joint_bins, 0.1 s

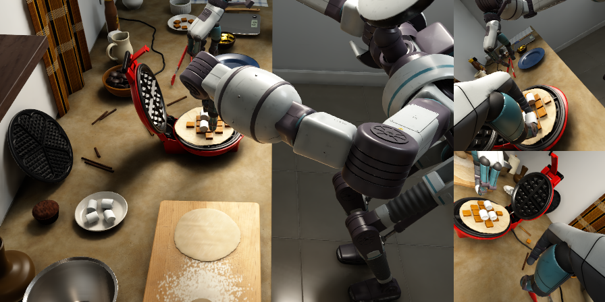R joints 125 59 -68 120 84 -76 27, 680 -169 138, 0 0 -100, 82 57 0, 13, tips 21 34 154, 23 81 155, 8 54 93. L joints -24 129 69 104 136 -62 -49, 676 133 132, 0 1 -100, 3 100 1, 8, tips 21 -37 153, 24 -77 155, 8 -55 91. Torso joints 293. Camera 726 1212 999, -6 -74 -67, -100 9 0

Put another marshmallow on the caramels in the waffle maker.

128 128 128 128 128 128 128 28 128 128 128 128 128 128 128 128 128 127 130 128 129 128 130 129 14 128 128 128 128 128 128 128 128 128 128
